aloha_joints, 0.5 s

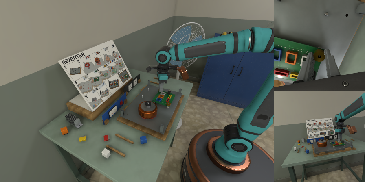R joints -26 -6 114 0 72 157, 525 228 888, 0 0 -100, 75 -66 0, 22. Base. Camera 77 818 1385, 62 -53 -58, -66 -75 -1
[-0.458, -0.113, 1.990, -0.001, 1.261, 2.745, 0.20, 0.000, 0.000, 0.000]

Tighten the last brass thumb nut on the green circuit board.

[-0.457, -0.113, 1.989, -0.001, 1.263, 2.902, 0.15, 0.000, 0.000, 0.000]
